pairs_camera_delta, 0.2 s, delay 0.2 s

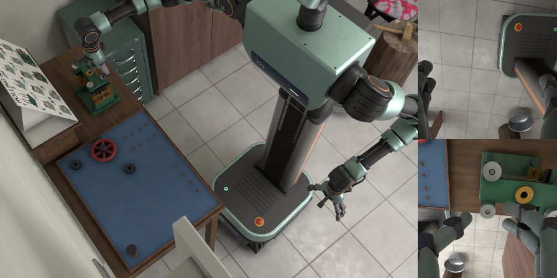R -413 -254 1733, -3 46 89, -72 -62 30, 37, tips 0 -28 146, 12 27 146, -12 26 146. L 431 235 1703, -2 46 89, -68 -66 32, 126, tips 0 75 145, 12 -74 147, -12 -74 147. Base. Camera 2446, 2 -46 -89

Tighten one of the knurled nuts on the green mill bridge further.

R: position x=+7 y=-2 z=+7 rotation rx=+0.3 ry=-7.6 rz=-15.4 grip=+1 thumb thumb_x=+0 thumb_y=+0 thumb_z=+0 index index_x=+0 index_y=+1 index_z=+0 middle middle_x=+0 middle_y=+0 middle_z=+0 | L: position x=+0 y=+0 z=+0 | base forward=+0 left=+0 turn_left=+0.0
